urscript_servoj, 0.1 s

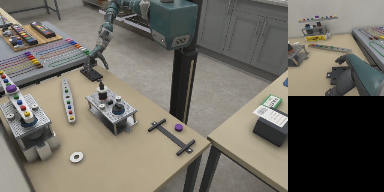R joints 77 81 -107 134 26 -22 105, 419 -123 850, 3 67 -74, 100 -3 1, 94, tips 15 -7 124, 24 101 125, 6 104 125, -10 41 65, -21 39 60. Torso joints 624. Base. Camera 666 937 1458, -36 -71 -60, -89 46 -1
servoj([1.3413, 1.4132, -1.8738, 2.3316, 0.4467, -0.3918, 1.8293])
rq_move(5)
set_thumb([0.015, -0.007, 0.124])
set_index([0.024, 0.101, 0.125])
set_middle([0.006, 0.104, 0.125])
set_ring([-0.010, 0.041, 0.065])
set_little([-0.021, 0.039, 0.060])
set_torso([0.624])
set_base([0.000, 0.000, 0.0000])

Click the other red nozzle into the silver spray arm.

servoj([1.4512, 1.4169, -1.8634, 2.3886, 0.6359, -0.5292, 1.6925])
rq_move(68)
set_thumb([0.015, 0.008, 0.124])
set_index([0.024, 0.088, 0.126])
set_middle([0.006, 0.091, 0.125])
set_ring([-0.010, 0.041, 0.066])
set_little([-0.021, 0.039, 0.059])
set_base([0.000, 0.000, 0.0001])
